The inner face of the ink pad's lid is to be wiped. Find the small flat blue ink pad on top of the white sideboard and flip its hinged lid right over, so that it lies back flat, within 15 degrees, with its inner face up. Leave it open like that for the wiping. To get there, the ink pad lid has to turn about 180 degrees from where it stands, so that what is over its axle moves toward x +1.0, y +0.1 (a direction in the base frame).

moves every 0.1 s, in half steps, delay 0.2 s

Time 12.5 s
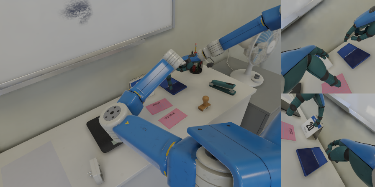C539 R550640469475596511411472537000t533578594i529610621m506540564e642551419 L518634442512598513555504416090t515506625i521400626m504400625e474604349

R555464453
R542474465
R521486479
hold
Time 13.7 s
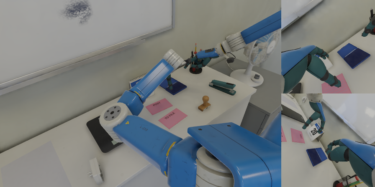C539 R564631458475596511411473537000t533578594i529610621m506540564e654543410 L518634442512598513555504416090t515506625i521400626m504400625e474604349

hold
hold
hold
hold
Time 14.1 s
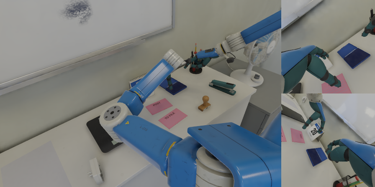C539 R564631458475596511411473537000t533578594i529610621m506540564e654543410 L518634442512598513555504416090t515506625i521400626m504400625e474604349

done
